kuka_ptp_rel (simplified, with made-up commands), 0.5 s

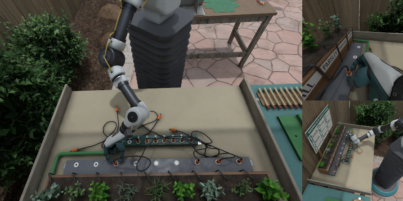R joints -5 47 70 -5 -74 155, 300 -730 56, 41 -48 -77, -76 -65 0, 15, tips 16 26 124, 16 68 125, 7 44 67, -10 41 59, -22 41 53. Torso joints 455. Base. Camera 553 -738 758, -39 41 -83, 76 64 -4

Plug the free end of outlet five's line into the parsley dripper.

PTP_REL {A1 -14.99, A2 10.97, A3 25.09, A4 8.98, A5 -16.74, A6 4.90}
SET_thumb({thumb_x -0.5, thumb_y 1.1, thumb_z 0.1})
SET_index({index_x 0.1, index_y -2.0, index_z 0.3})
SET_middle({middle_x -0.2, middle_y 0.5, middle_z 4.1})
SET_ring({ring_x 0.1, ring_y 0.0, ring_z 4.6})
SET_little({little_x -0.1, little_y 0.1, little_z 2.7})
